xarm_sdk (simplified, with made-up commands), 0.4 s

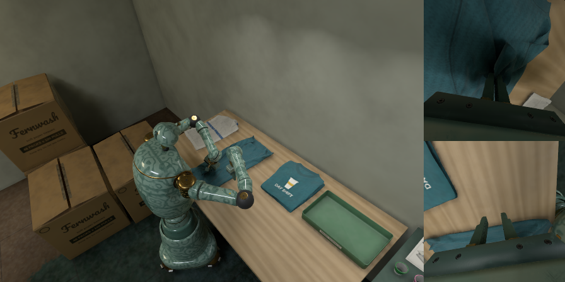R 398 -246 180, -1 0 -100, -100 2 1, 30. L 357 41 42, -10 40 -91, -24 88 41, 5. Base. Camera -147 -1110 1428, 33 67 -67, 82 -55 -14
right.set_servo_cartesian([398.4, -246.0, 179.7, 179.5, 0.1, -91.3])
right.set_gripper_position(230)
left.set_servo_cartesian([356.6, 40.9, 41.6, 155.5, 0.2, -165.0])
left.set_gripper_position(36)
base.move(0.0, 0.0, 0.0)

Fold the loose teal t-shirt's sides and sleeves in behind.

right.set_servo_cartesian([398.3, -245.8, 180.0, 179.6, 0.1, -91.3])
left.set_servo_cartesian([356.7, 20.5, 28.5, 153.7, 0.3, -169.6])
left.set_gripper_position(34)
